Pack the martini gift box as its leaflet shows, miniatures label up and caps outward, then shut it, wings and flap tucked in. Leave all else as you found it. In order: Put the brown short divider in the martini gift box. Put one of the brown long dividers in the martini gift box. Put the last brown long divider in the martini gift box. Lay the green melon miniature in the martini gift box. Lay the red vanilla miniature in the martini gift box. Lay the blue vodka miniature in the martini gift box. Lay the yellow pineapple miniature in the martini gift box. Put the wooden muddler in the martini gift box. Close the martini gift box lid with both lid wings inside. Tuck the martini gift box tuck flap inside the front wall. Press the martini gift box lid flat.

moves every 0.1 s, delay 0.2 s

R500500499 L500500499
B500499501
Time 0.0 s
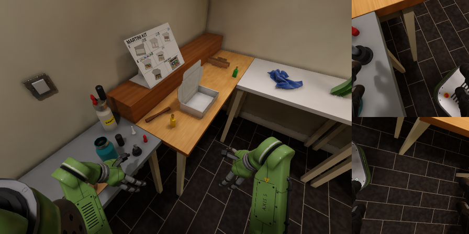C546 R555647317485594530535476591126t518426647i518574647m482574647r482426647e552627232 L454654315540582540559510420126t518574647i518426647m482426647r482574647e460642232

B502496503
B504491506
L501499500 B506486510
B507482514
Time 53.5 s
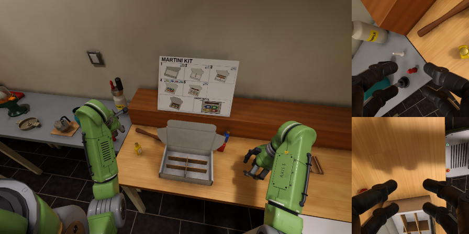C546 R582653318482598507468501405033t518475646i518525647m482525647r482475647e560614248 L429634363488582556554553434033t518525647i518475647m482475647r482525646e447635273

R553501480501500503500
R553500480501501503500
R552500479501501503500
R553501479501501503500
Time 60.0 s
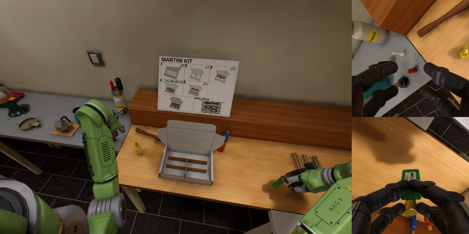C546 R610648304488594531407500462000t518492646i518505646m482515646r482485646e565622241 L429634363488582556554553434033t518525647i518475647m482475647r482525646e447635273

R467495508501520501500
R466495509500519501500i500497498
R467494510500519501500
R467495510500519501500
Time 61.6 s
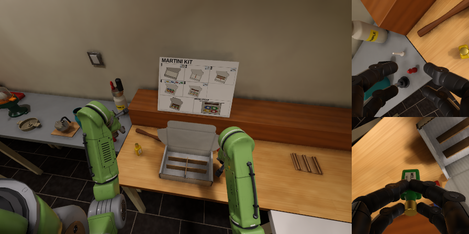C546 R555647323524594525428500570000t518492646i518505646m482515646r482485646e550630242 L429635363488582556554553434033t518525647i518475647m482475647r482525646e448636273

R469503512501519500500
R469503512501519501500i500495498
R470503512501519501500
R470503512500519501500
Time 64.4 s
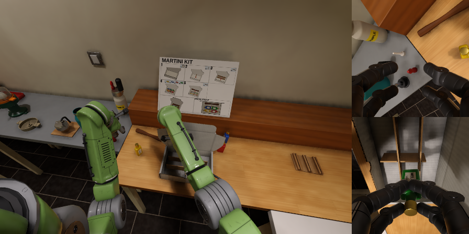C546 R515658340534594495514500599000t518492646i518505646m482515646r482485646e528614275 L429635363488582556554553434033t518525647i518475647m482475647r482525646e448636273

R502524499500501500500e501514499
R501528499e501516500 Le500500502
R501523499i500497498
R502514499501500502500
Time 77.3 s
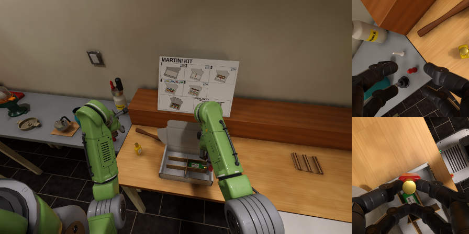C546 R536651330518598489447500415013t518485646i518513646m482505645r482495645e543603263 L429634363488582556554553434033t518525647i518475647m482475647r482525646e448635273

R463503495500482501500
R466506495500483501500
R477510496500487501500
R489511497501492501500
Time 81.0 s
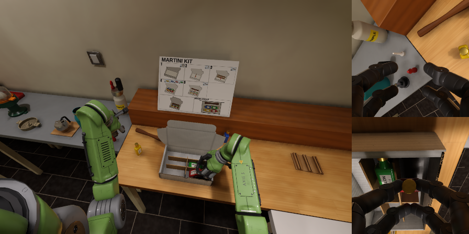C546 R530673326458591506486500401013t518485646i518513646m482505645r482495645e552626246 L429634363488582556554553434033t518525647i518475647m482475647r482525646e448635273

R500506499
hold
hold
Rt500509497i500486495m500487494r500513494
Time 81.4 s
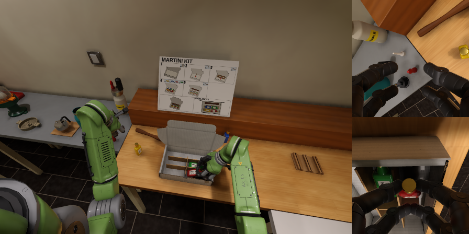C546 R530676326458591506486500401012t518485646i518513646m482505645r482495645e552627245 L429634363488582556554553434033t518525647i518475647m482475647r482525646e448635273

R500498499t500503499i500495498m500495498r500505498
Rt500499500i500501500m500501500r500499500
R500498499t500499500i500501500m500501500r500499500
R500498499t500498500i500502500m500502500r500498500
R500496499t500498500i500502500m500502500r500498500
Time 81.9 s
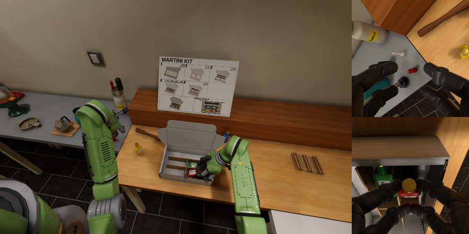C546 R530676326458591506486500401015t518483646i518515646m482507646r482493646e552627245 L429634363488582556554553434033t518525647i518475647m482475647r482525646e448635273

R502487501501499500500t500494500i500506500m500507500r500493500
R507476504502497499500t500491500i500509500m500516500r500484500
R518466506504492495500t500493500r500485501
R529462505505488492500t500498500m500511501
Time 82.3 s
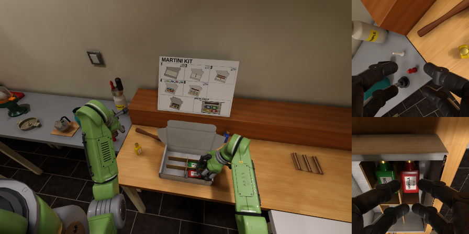C546 R531672326458591507487501401023t518479646i518518646m482511646r482489646e552626246 L429634363488582556554553434033t518525647i518475647m482475647r482525646e448635273

R542470501506486491500m500506501r500495501
R551481497506485491500
R556489494505484491500
R557492493505484491500r500499500e510490504 Le500499501
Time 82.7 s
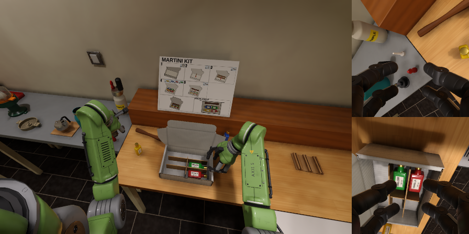C546 R545659328467594508504510401034t518475646i518525646m482524647r482476647e554619249 L429634363488582556554553434033t518525647i518475647m482475647r482525646e448635273

R557493493505484491500e511495505
R557493494504485490500e512494506
R556493497504485490500e513494510
R553493503503484490500e515493514
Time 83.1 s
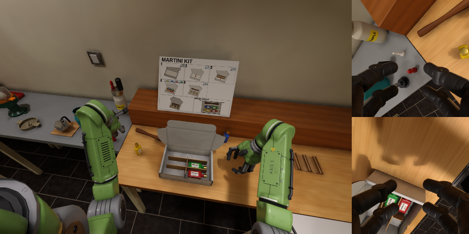C546 R569656326476597509528515405034t518475646i518525646m482525647r482475647e558615250 L429634363488582556554553434033t518525647i518475647m482475647r482525646e448635273

R538495522503484490500e514493525
R520496542503484490500e512493537 Le500499501
R505498553503484490500
R496498557503484489500
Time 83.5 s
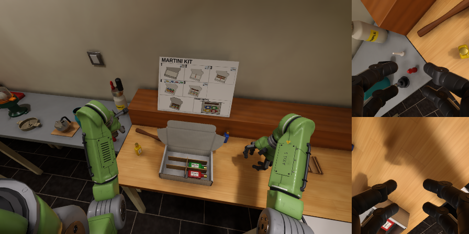C546 R588654332487599509551514415034t518475646i518525646m482525647r482475647e564612257 L429634363488582556554553434033t518525647i518475647m482475647r482525646e448635273

R491499557502484489500
R490498556502484490500
R489498555503484490500
R484499553503485491500
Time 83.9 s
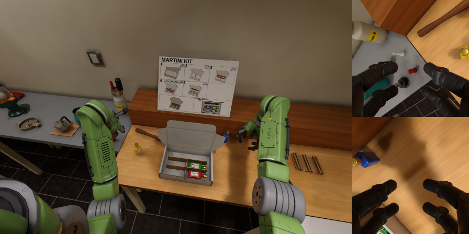C546 R587654356499600509571507430034t518475646i518525646m482525647r482475647e566608275 L429634363488582556554553434033t518525647i518475647m482475647r482525646e448635272

R471502540502490494500
R461506526
R469513512
R484516504
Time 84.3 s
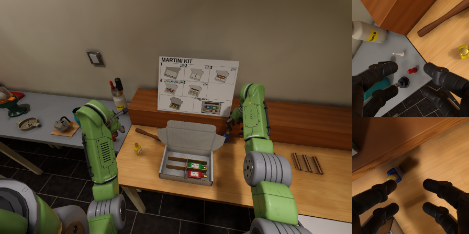C546 R578654375507599510582500443034t518475646i518525646m482525647r482475647e562601291 L429634362488582556554553434033t518525647i518475647m482475647r482525646e448635272

R495512500
hold
hold
hold
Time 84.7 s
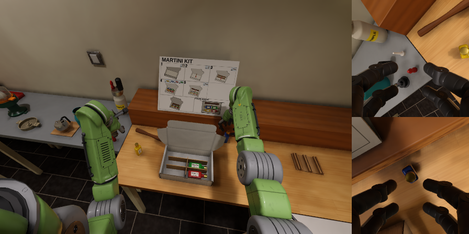C546 R572660378508599511582500443034t518475646i518525646m482525647r482475647e559602294 L429634362488582556554553434033t518525647i518475647m482475647r482525646e448635272

R500506499
R500513499500499500500
R501520499
R502522500
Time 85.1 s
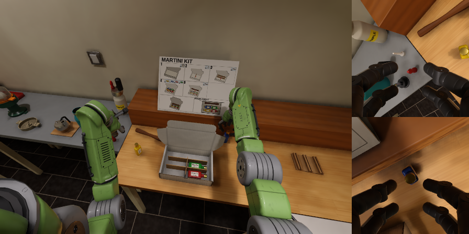C546 R572662378508599511582500443034t518475646i518525646m482525647r482475647e558603294 L429634362488582556554553434033t518525647i518475647m482475647r482525646e448635272

R502519500
R501512499501499500500
R500506498
hold
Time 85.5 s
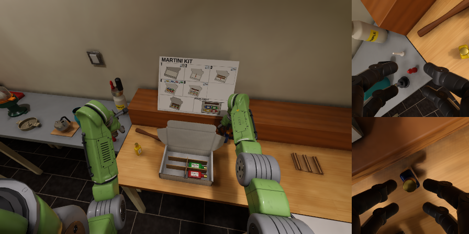C546 R572669378507599511583500444034t518475646i518525646m482525647r482475647e559606294 L429634362488582556554553434033t518525647i518475647m482475647r482525646e448635272

R500499499
hold
Rt500502500i500498500m500497500r500503500
Rt500505500i500495500m500494500r500505500
Rr500505500
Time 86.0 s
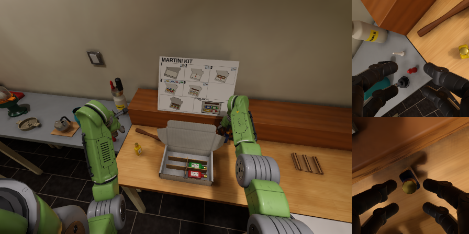C546 R572671378507599512583500445034t518475646i518525646m482525647r482475647e559607294 L429634362488582556554553434033t518525647i518475647m482475647r482525646e448635272

Rt500505500i500495500m500494500r500505500
Rt500505500i500495500m500494500r500505500
Rt500505500m500494500r500505500
Rt500505500i500495500m500494500r500506500
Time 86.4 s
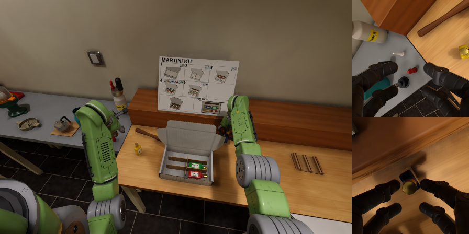C546 R572671378507599512583500445024t518480646i518520646m482519647r482480647e559607294 L429634362488582556554553434033t518525647i518475647m482475647r482525646e448635272

Rt500505500i500495500m500494500r500506500
Rt500499500i500500501m500494500r500506500
Rt500499500i500501500m500494500r500506500
Rm500494500r500506500
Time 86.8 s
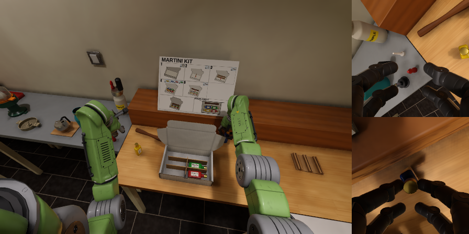C546 R572671378507599512583500445016t518485647i518517647m482513647r482485647e559607294 L429634362488582556554553434033t518525647i518475647m482475647r482525646e448635272

Rm500495500r500506500
Rt500504499i500494498m500496498r500504498
Rt500510497i500486495m500489494r500511494
Rt500514494i500479492m500482490r500518490
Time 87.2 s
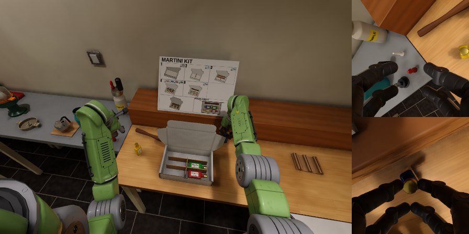C546 R572671378507599512583500445018t518484647i518517647m482507647r482492647e559607294 L429634362488582556554553434033t518525647i518475647m482475647r482525646e448635272

Rt500515494i500478491m500481490r500519490
R500497499i500479491
R500489499
R500479499
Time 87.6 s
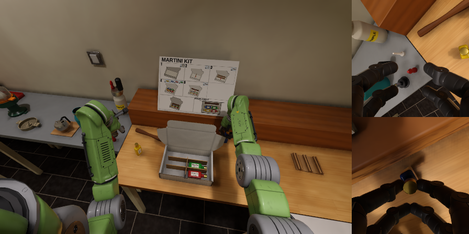C546 R572671378507599512583500445013t518486646i518515646m482505646r482494646e559607294 L429634362488582556554553434033t518525647i518475647m482475647r482525646e448635272

R504464498
R510454496
R522462488
R531479479499502500500
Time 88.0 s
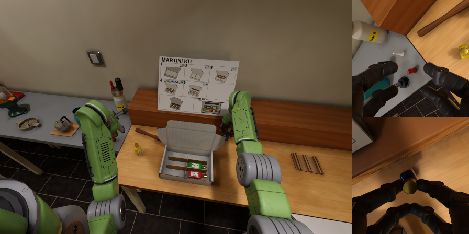C546 R573663378507599512583500445012t518486647i518515646m482505646r482494646e559604293 L429634362488582556554553434033t518525647i518475647m482475647r482525646e448635272

R524492475499509500500
R509496475499515500500
R498499475499519500500
R494499476500520500500
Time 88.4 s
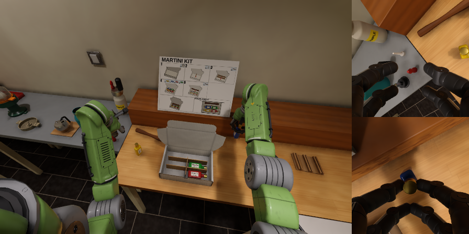C546 R583652372508599512580501440012t518486647i518515646m482505646r482494646e563602289 L429634362488582556554553434033t518525647i518475647m482475647r482525646e448635272

R493500476499520500500
R493500477499520500500
R494500477499520500500
R495500477499520500500
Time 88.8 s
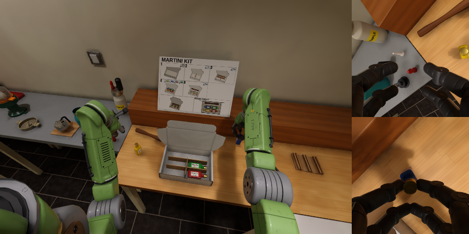C546 R581652362511599509561501421012t518486647i518515646m482505646r482494646e561607282 L429634363488582556554553434033t518525647i518475647m482475647r482525646e448635272

R495499477499520500500
R495499477499520500500
R495500477499520500500
R495500477499520500500
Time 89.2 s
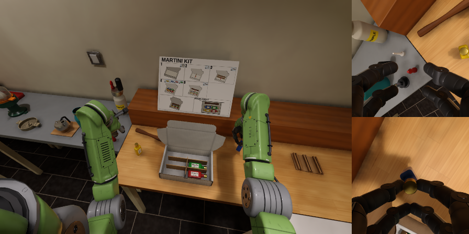C546 R579652353513599506536501407012t518486647i518515646m482505646r482494646e559610275 L429634363488582556554553434033t518525647i518475647m482475647r482525646e448635272

R495500477500520500500
R496499477500520500500
R496499477499520500500
R495500477499520500500
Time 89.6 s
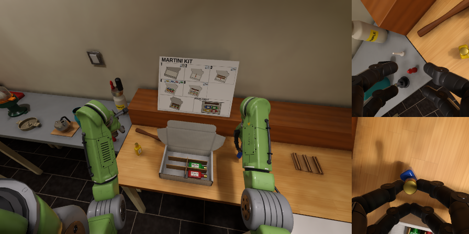C546 R577652343514599502508501400012t518486647i518515646m482505646r482494646e557612269 L429634363488582556554553434033t518525647i518475647m482475647r482525646e448635272

R491500479499520500500e496495488
R487500482499520500500e495491488 Le500501502
R483499486499520500500e495493492
R480500490499520501500e495499498
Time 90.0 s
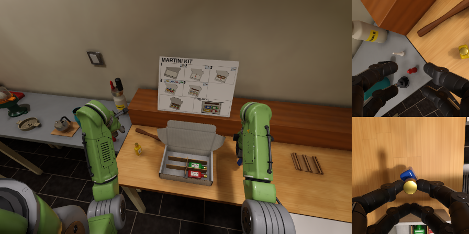C546 R575652334514599498479501402012t518486647i518515646m482505646r482494646e556613263 L429635363488582556554553434033t518525647i518475647m482475647r482525646e448635272

R478498498500520500500
R477500502500520500500
R477500505499520500500e495493511
R478500506499519501500e495489511 Le500499499
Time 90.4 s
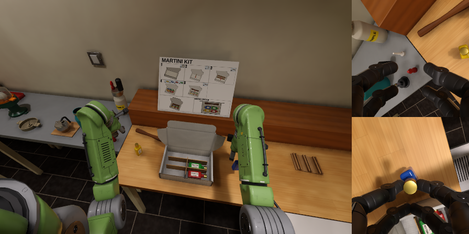C546 R568652331513599494455500411012t518486647i518515646m482505646r482494646e553612261 L429635363488582556554553434033t518525647i518475647m482475647r482525646e448636273

R478499507500519501500e495492512
R478499506501520500500e494494510 Le500502501
R478499506501520500500e494493510
R478499506500519500500e494492510 Le500500501
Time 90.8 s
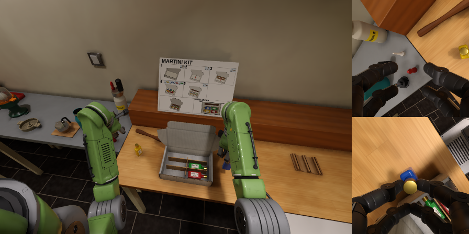C546 R557653333510599490429500430012t518486647i518515646m482505646r482494646e551610265 L429636363488582556554553434033t518525647i518475647m482475647r482525646e448637272

R479499506500519501500e494493510 Le500501501
R479499506501520501500e495493509 Le500502501
R479499505501520500500e494494509 Le500501501
R479499505500520500500e494494509 Le500501501
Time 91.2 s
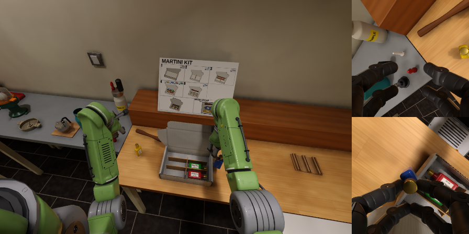C546 R547653336507599487412500453012t518486647i518515646m482505646r482494646e548607269 L429636363488582556554553434033t518525647i518475647m482475647r482525646e448637272

R479499504500519501500e494494509 Le500501501
R480499504500519501500e494495508
R480499505501519500500e494495507 Le500500501
R479499504501520500500e494498507
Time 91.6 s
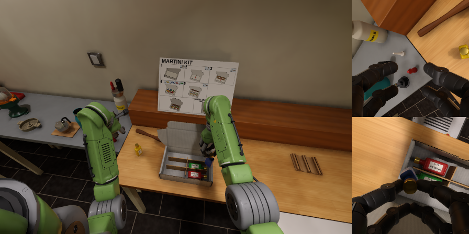C546 R538653339503599486402500480012t518486647i518515646m482505646r482494646e546604272 L429636363488582556554553434033t518525647i518475647m482475647r482525646e448637273

R479499503500520500500e494499507
R479499504500520501500e494501507
R480499504501519501500e494502507
R480499503501519500500 Le500499500
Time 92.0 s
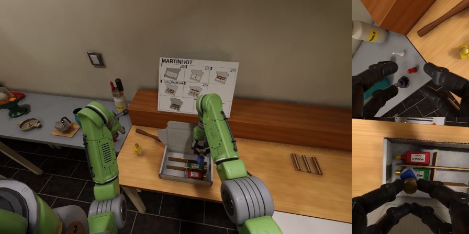C546 R529653341499599486400501509012t518486647i518515646m482505646r482494646e543602275 L429636363488582556554553434033t518525647i518475647m482475647r482525646e448637273

R479499503500520500500
R479501502500520501500
R480504502501519501500
R483507501501518500500
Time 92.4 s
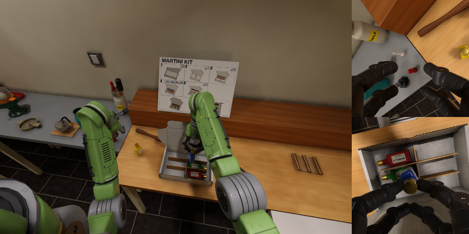C546 R520653343496599487407501537012t518486647i518515646m482505646r482494646e540603277 L429635363488582556554553434033t518525647i518475647m482475647r482525646e448637273

R489509500500514500500
R495510499500509501500
R499506499
hold
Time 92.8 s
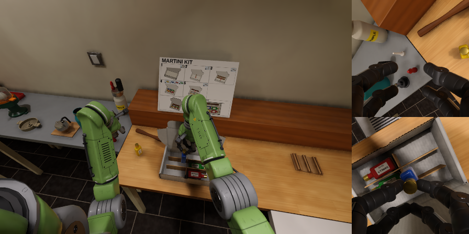C546 R512656344493599488419501559012t518486647i518515646m482505646r482494646e538608278 L429635363488582556554553434033t518525647i518475647m482475647r482525646e448637273

hold
hold
R501505499
R501512499
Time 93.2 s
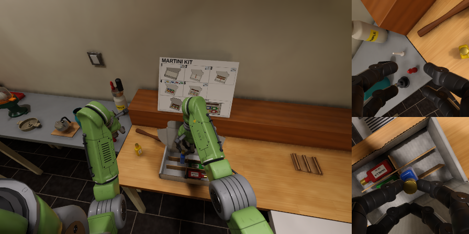C546 R512657344491599489421500562012t518486647i518515646m482505646r482494646e538610278 L429635363488582556554553434033t518525647i518475647m482475647r482525646e448637273

R501520498
R502525498
R502523498
R501517499
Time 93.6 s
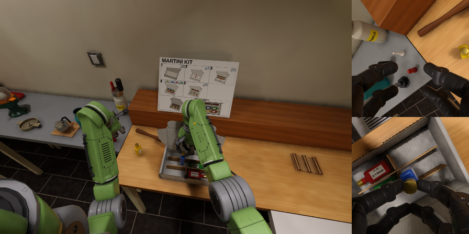C546 R512661344491599489421500562012t518486647i518515646m482505646r482494646e538613278 L429635363488582556554553434033t518525647i518475647m482475647r482525646e448637273

R500511499
R500507498
R501503499
hold
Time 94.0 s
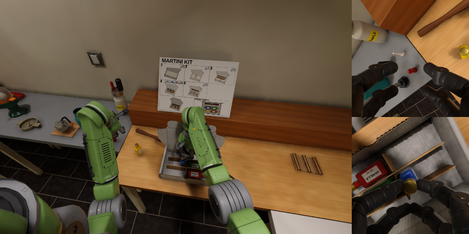C546 R512671344491599488421500562012t518486647i518515646m482505646r482494646e538617277 L429635363488582556554553434033t518525647i518475647m482475647r482525646e448637273

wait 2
Rt500507497i500490497m500490496r500509496
Rt500499500i500499500m500499500r500501500
Ri500501500m500501500r500499500
Rt500499500i500502500m500501500r500499500
Rt500499499m500502499r500498499
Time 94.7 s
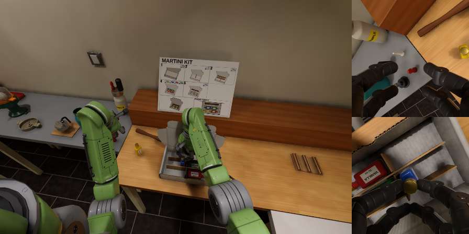C546 R512671344491599489421500562015t518484647i518515647m482506647r482493646e538618277 L429635363488582556554553434033t518525647i518475647m482475647r482525646e448637273

Rt500497500i500502500m500502500r500498500
Rt500492500i500508500m500513500r500487500
Rt500490500i500511499m500517500r500484500
Rt500494500i500508500m500515500r500486500
Ri500503500
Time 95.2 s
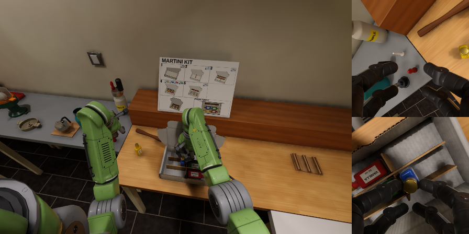C546 R512672344491599489421500562026t518479647i518521647m482513646r482486646e538618277 L429635363488582556554553434033t518525647i518475647m482475647r482525646e448637273

Ri500499500
hold
R501492497 L505499496499501501500
R501479496 L512499491498502503500
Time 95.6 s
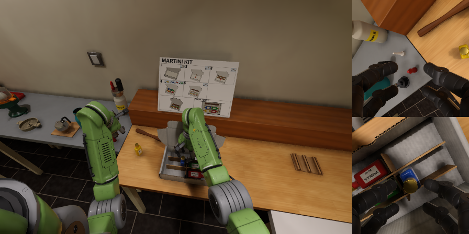C546 R512672344491599489421500562035t518475647i518526647m482524646r482476646e538618277 L429635363488582556554553434033t518525647i518475647m482475647r482525646e448637273

R508467494502500499500 L524498483496503506500
R519459491505500496500 L537498475493505509500
R534464489507500495500 L545498470491507510500
R547476490507500495500 L548499468490508511500
